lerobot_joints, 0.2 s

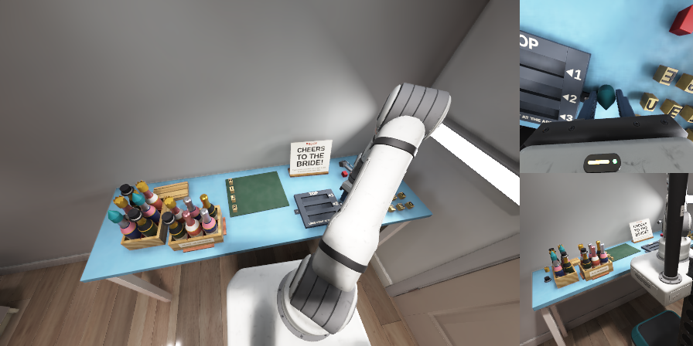R joints 41 45 108 0 27 -67, 444 -334 24, 0 0 -100, 43 -90 0, 35. Torso joints 496. Base. Head -8 49. Camera 1 139 765, 65 -9 -75, -14 -99 0
{"j1.pos": 41.1, "j2.pos": 45.2, "j3.pos": 108.3, "j4.pos": 0.2, "j5.pos": 26.5, "j6.pos": -66.6, "grip.pos": 32, "t1.pos": 496.3, "forward.pos": 0.0, "left.pos": 0.0, "turn_left.pos": 0.0, "pan.pos": -8.0, "tilt.pos": 48.6}

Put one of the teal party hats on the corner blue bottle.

{"j1.pos": 41.1, "j2.pos": 45.2, "j3.pos": 108.3, "j4.pos": 0.2, "j5.pos": 26.5, "j6.pos": -66.6, "grip.pos": 29, "t1.pos": 496.3, "forward.pos": -0.1, "left.pos": 0.0, "turn_left.pos": 0.0, "pan.pos": -8.1, "tilt.pos": 48.6}
